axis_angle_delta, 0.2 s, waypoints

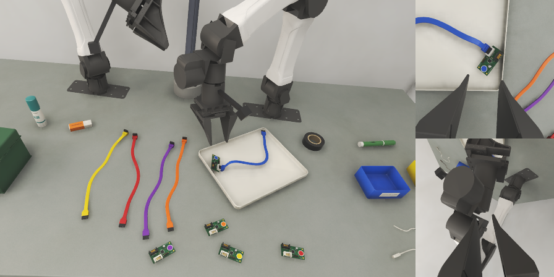R 232 -31 282, -2 84 -54, -71 -39 -59, 21. L 305 126 80, 22 9 -97, 45 -90 1, 42. Camera 793 104 570, -70 -1 -71, -10 99 9

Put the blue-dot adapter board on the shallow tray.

right position: 0.0 0.1 0.1; rotation: -0.12 -0.71 0.69 0.7
left position: -0.1 1.2 2.4; rotation: 0.23 -0.31 0.92 0.7; gripper: 4.4
